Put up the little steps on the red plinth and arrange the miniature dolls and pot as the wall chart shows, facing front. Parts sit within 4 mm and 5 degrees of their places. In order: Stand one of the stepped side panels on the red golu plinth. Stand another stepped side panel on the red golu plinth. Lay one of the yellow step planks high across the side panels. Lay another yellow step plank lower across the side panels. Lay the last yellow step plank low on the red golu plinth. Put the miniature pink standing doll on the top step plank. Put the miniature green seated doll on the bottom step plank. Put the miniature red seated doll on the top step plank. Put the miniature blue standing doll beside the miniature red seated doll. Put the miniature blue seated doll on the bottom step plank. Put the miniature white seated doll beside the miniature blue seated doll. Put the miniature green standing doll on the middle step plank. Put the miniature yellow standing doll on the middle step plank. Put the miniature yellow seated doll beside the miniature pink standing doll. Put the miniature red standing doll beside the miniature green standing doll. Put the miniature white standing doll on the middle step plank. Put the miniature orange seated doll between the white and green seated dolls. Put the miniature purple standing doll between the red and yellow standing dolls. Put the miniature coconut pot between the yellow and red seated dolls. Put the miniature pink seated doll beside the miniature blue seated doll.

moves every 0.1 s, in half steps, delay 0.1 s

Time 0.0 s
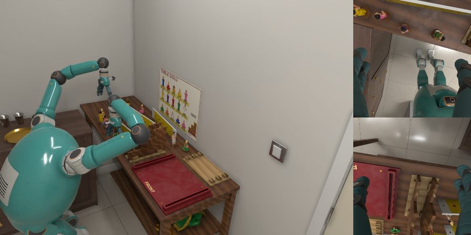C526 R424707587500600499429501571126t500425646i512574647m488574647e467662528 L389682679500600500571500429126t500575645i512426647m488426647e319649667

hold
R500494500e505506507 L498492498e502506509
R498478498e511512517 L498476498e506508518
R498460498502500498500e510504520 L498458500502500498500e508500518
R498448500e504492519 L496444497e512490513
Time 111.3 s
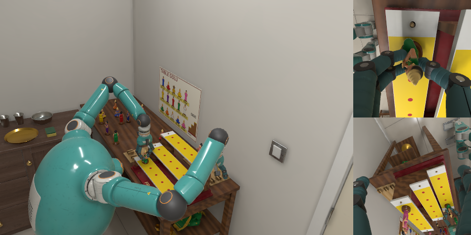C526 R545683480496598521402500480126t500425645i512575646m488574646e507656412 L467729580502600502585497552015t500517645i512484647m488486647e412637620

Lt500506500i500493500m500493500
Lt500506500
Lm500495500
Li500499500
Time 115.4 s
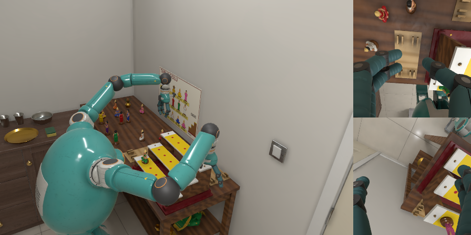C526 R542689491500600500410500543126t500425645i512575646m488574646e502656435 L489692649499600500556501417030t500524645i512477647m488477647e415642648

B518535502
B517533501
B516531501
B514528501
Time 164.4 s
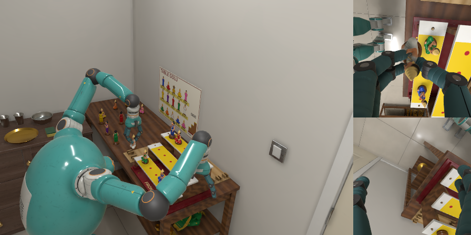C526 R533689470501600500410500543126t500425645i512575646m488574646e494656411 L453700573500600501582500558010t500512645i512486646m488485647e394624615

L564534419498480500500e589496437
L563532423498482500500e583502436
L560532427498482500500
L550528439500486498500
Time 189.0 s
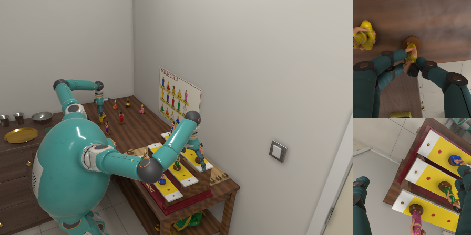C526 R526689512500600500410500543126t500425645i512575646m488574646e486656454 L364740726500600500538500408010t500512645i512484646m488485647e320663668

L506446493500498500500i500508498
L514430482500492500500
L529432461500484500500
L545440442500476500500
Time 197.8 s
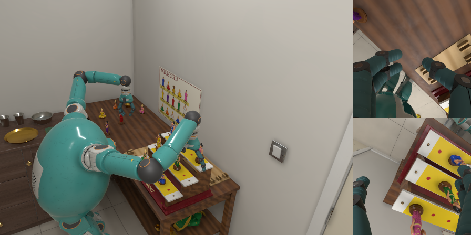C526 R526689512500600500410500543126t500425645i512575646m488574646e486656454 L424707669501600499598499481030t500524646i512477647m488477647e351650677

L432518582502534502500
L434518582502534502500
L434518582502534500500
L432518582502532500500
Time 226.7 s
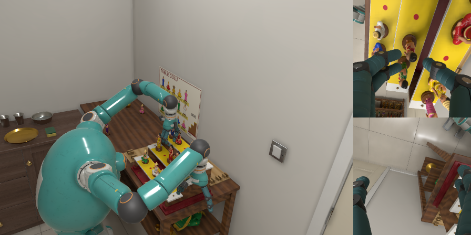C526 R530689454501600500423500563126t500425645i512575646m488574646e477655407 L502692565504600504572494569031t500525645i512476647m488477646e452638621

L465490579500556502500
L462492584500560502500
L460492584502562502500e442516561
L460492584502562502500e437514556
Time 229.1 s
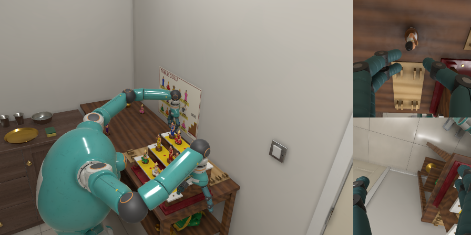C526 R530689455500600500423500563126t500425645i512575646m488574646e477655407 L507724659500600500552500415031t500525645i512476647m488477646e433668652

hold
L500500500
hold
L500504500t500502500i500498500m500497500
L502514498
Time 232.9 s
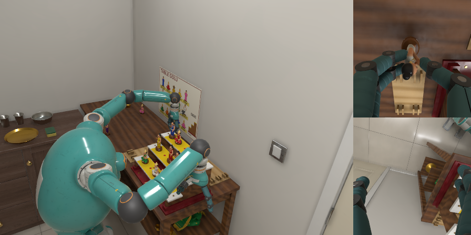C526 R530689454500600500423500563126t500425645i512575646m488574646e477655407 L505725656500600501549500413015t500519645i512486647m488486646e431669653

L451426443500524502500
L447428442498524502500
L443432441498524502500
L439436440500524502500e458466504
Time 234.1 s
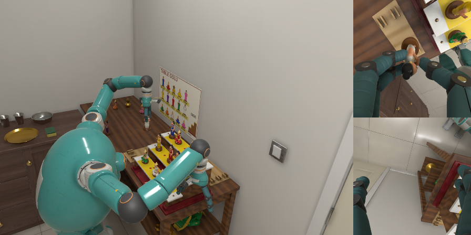C526 R530689454500600500423500563126t500425645i512575646m488574646e478655407 L463686617501600500496500400015t500518645i512486647m488486646e404652656

L452462418500530502500
L479472408498532502500
L514486405498530502500
L543498405500528502500e604476463
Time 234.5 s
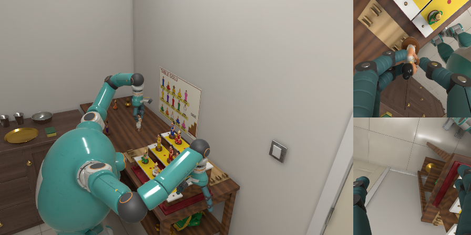C526 R530689454500600500423500563126t500425645i512575646m488574646e478655407 L456679597501600500472501404015t500518645i512486647m488486646e412646652

L560506410500526502500e608480453
L567510416498526500500e603488448
L566512418498524500500e593492446
L566512418498524500500
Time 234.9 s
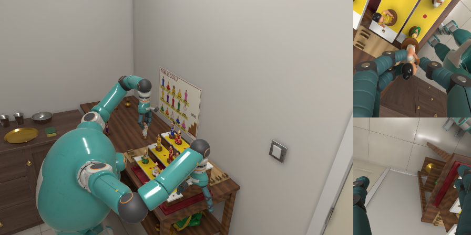C526 R530689454501600500423501563126t500425645i512575646m488574646e477655407 L469681578500600500454500411015t500518645i512486647m488486646e435642641

L566514418500524500500
L566510418500524498500
L566510418498524498500
L566512418498524498500e564504421
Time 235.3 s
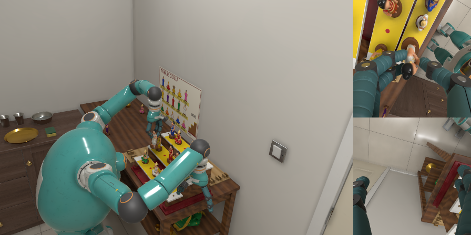C526 R530689454500600500423500563126t500425645i512575646m488574646e478655407 L484684560500600500438500421015t500518645i512486647m488486646e453643625

L566512420500524498500e556504420
L566510418500524498500e551506415
L566512418498524500500e545508411
L564510419498524500500
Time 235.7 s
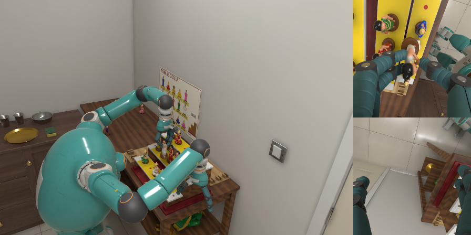C526 R530689454501600500423501563126t500425645i512575646m488574646e478655407 L496686544500600500426500432015t500518645i512486647m488486646e462644611

L561510425500522498500
L550508437500518498500
L536506456500514498500
L519502477498508498500
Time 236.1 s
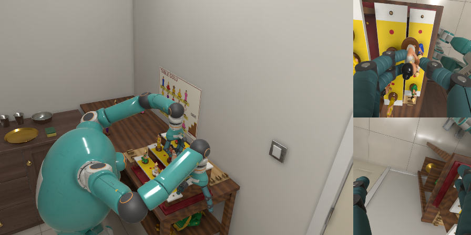C526 R530689454500600500423500563126t500425645i512575646m488574646e478655407 L509689528499600501416500445015t500518645i512486647m488486646e469647589

L508500493
hold
hold
hold
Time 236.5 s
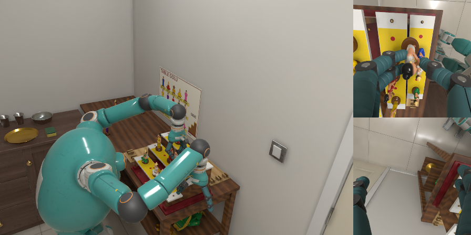C526 R530689455500600500423500563126t500425645i512575646m488574646e477655407 L510689527500600500416500446015t500518645i512486647m488486646e469647588

L507508506
L518518512
L532532521498500502500
L539542527
L541546529498500502500
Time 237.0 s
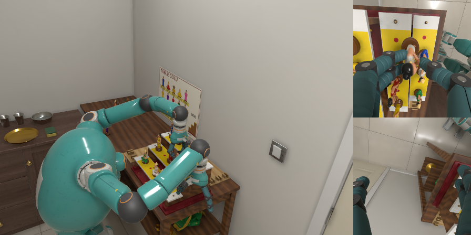C526 R530689454501600500423500563126t500425645i512575646m488574646e477655407 L514693529500600499416499446015t500518645i512486647m488486646e470650589

L536542524498502502500
L523534515
L511528506
L504524503
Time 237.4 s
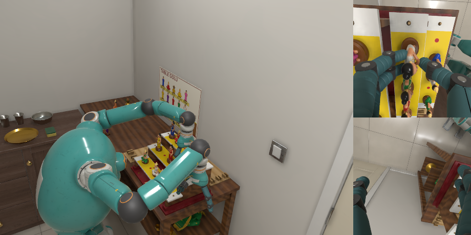C526 R530689454500600500423500563126t500425645i512575646m488574646e477655407 L521702534499600497415497447015t500518645i512486647m488486646e473656591

L500518502
L500508500
hold
hold
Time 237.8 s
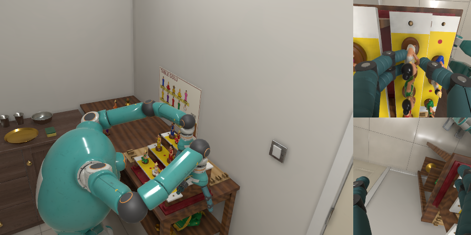C526 R530689454501600500423500563126t500425645i512575646m488574646e477655407 L521705535499600498415498447015t500518645i512486646m488486646e473658591

Lt500492498i500507498m500505499
Lt500497499i500502499m500502499
Lt500501500i500499500m500499500
Lt500502500i500498500m500498500
Lt500503500i500497500m500497500
Lt500504500i500496500m500496500
L500500500t500505500i500493500m500493500
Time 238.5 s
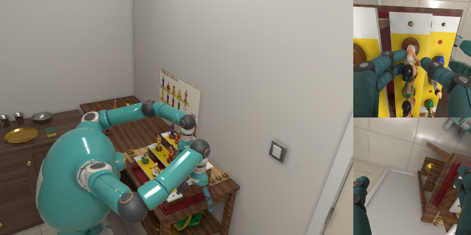C526 R530689454500600500423500563126t500425645i512575646m488574646e478655407 L521706535499600498415498447022t500522646i512483647m488483646e473658591

Lt500502500
hold
Li500498500
L500498500
R504492499500504500500 L500484500
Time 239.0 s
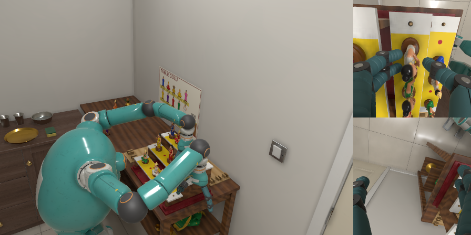C526 R530689454501600500423500563126t500425645i512575646m488574646e477655407 L521706535499600498415498447030t500524646i512478647m488478646e473658591

R513482497500510500500 L500466500
R524466495500520500500 L500446500
R533452491500528500500 L497434504500498500500
R539444492502530500500 L488442518500490500500
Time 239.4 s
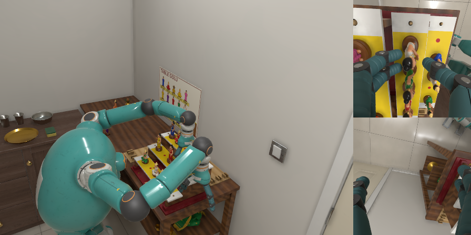C526 R534683453500600500430500571126t500425645i512575646m488574646e481654410 L521697535499600498415498447030t500524646i512477647m488477646e471652589

R538446494502530502500e521468535 L478460538500480500500
R528460496500522502500e508460528 L464474564500468500500
R515472497498514498500e501470516 L454480582500460500500
R507490497 L448482591500454500500
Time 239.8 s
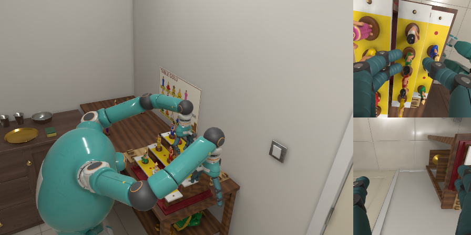C526 R541673452499600500445499583126t500425645i512575646m488574646e485648416 L516689545500600497427498432030t500524646i512477647m488477646e467649604

L446478591500452500500e449482596
R500502498500500500500 L446480593500452502500e440480592
L446482593500454502500
L448484593500454502500
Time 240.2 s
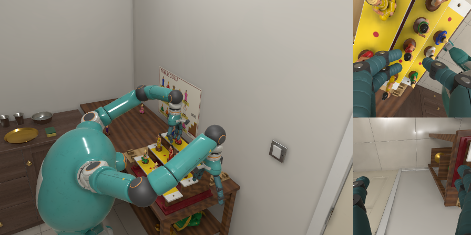C526 R541672452500600500446500584126t500425645i512575646m488574646e484647416 L505684563501600497451498413030t500524646i512477647m488477646e458645619

L448482593500452502500
R500498500 L449488596502452502500
L453496598502452500500
L457506599500454500500e422504559
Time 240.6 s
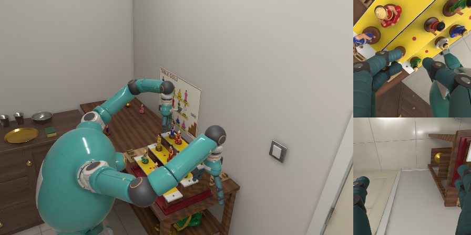C526 R541673452500600500446500584126t500425645i512575646m488574646e484648416 L494681583501600498485498401030t500524646i512477647m488477646e443644636

L463514598500454502500e424508551
L467524599502454502500e429514544
L471532600502456502500
L473538599500458500500
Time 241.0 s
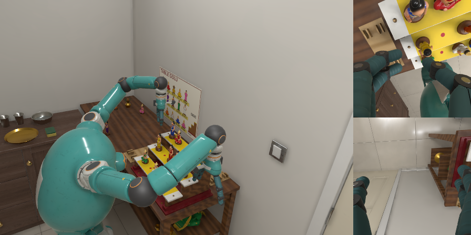C526 R541672452500600500446500584126t500425645i512575646m488574646e484647416 L486684605502600499520498402030t500524646i512477647m488477646e427647648

L473538601500458500500
L473536599502456500500
L475536599502456500500
L473538599500458500500
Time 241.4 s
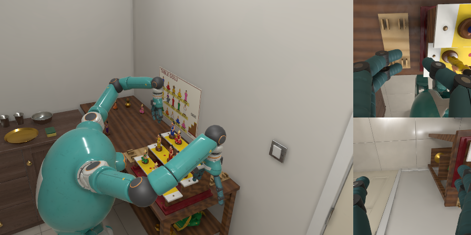C526 R541672452500600500446500584126t500425645i512575646m488574646e484647416 L479693629502600499554499416030t500524646i512477647m488477646e409653656

L473538599500458500500
L473536599500458500500
L473536599502456502500
L475538601502456502500
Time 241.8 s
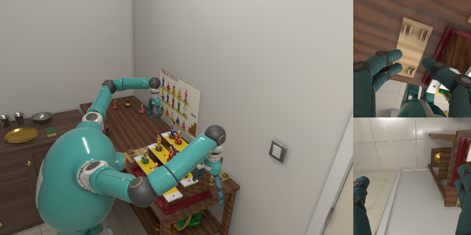C526 R541672452500600500446500584126t500425645i512575646m488574646e484647416 L474700648501600499576498434030t500524646i512477647m488477646e400656658

L475538599500458500500
L473536599500458500500
L471536598502456500500e486500499
L473538599502456500500e492504500
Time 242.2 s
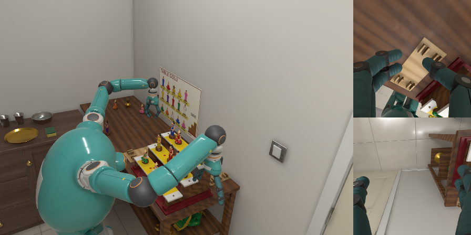C526 R541672452500600500446500584126t500425645i512575646m488574646e484647416 L468710673500600499594500466030t500524646i512477647m488477646e394658659

L473536599502458500500e502510502
L473538599500458500500
L475536599500458500500
L474536595502458500500
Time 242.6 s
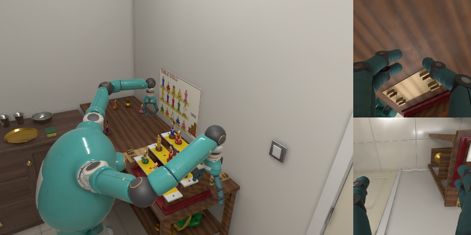C526 R541672452500600500446500584126t500425645i512575646m488574646e484648416 L462718695500600499600500499030t500524646i512477647m488477646e397661660

L478532587502462500500
L482524566502472500500
L489516541502482500500
L494508519
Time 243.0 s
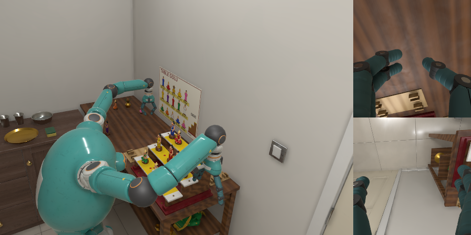C526 R542672452500600500446500584126t500425645i512575646m488574646e484648416 L458724711500600500597500523030t500524646i512477647m488477646e404665660

L499502506500498500500
hold
hold
hold
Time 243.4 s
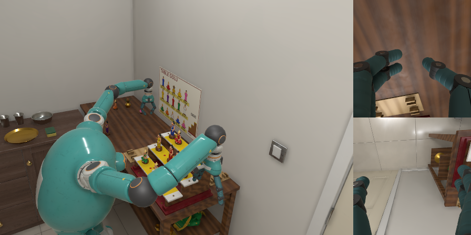C526 R541672452500600500446500584126t500425645i512575646m488574646e484648416 L457725713500600500597500526030t500524646i512477647m488477646e404665660

B500502501
B500505502
B500509504
B501513506
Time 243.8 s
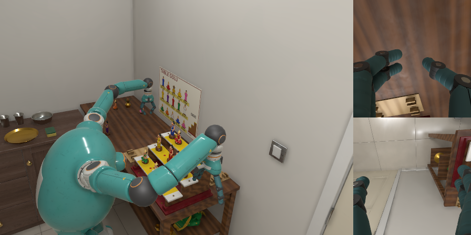C526 R541673453500600500446500584126t500425645i512575646m488574646e484648417 L456724714500600500597500526030t500524646i512477647m488477646e404665661

B501517507
B501521508
B501524510
B501526512
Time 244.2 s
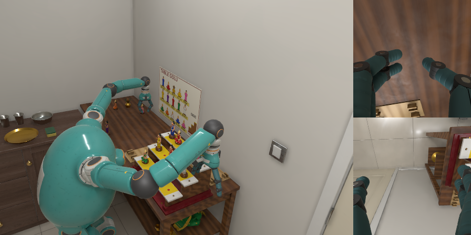C526 R541673466500600500444500583126t500425645i512575646m488574646e485648429 L448724725500600500596500528030t500524646i512477647m488477646e397665670

B501528513
B501531513
B501534514
B501535515
